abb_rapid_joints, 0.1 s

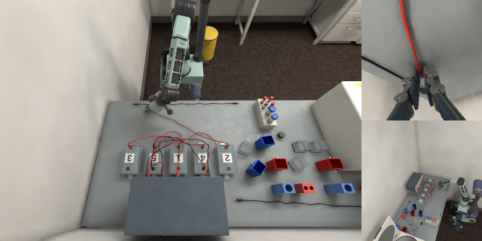R joints -14 17 -24 116 -32 59 120, 390 -199 28, -19 -54 -82, 94 -33 0, 10. Torso joints 136. Base. Camera 887 5 889, -44 0 -90, 0 100 0
MoveAbsJ [-14.5,17.4,-24.1,116.0,-32.3,59.2,119.6], vmax, fine, tool0;
g_MoveTo 9.9;
Set_torso [136.2];
Set_base [0.0,0.0,0.0];

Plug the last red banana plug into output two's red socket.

MoveAbsJ [-17.2,12.8,-22.5,115.3,-33.8,62.9,116.4], vmax, fine, tool0;
g_MoveTo 0.0;
Set_base [0.1,0.0,0.0];
